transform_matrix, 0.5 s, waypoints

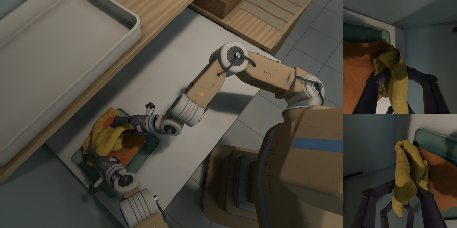R 659 -55 132, 89 11 -44, -46 21 -86, 4, tips 0 -12 144, 0 9 144. L 709 45 131, 77 -37 -51, 47 -21 86, 1, tips 0 10 143, 0 -7 143. Base. Camera 379 107 826, 13 -33 -93, -98 -21 -6
right matrix: -0.001 -0.457 0.889 0.659 -0.971 0.214 0.109 -0.055 -0.240 -0.863 -0.444 0.132; gripper: 0.004; thumb: 0.000 -0.012 0.144; index: 0.000 0.009 0.144
left matrix: 0.429 0.466 0.774 0.709 0.903 -0.210 -0.375 0.045 -0.012 0.860 -0.511 0.131; gripper: 0.001; thumb: 0.000 0.010 0.143; index: 0.000 -0.007 0.143
base: 0.000 0.000 0.000

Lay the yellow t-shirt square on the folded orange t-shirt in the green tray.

right matrix: -0.059 -0.511 0.858 0.642 -0.959 0.267 0.093 -0.041 -0.277 -0.817 -0.505 0.113; gripper: 0.000; thumb: 0.000 0.017 0.126; index: 0.000 -0.031 0.114
left matrix: 0.463 0.514 0.722 0.696 0.887 -0.261 -0.382 0.057 -0.007 0.817 -0.577 0.112; gripper: 0.000; thumb: 0.000 -0.018 0.126; index: 0.000 0.031 0.115
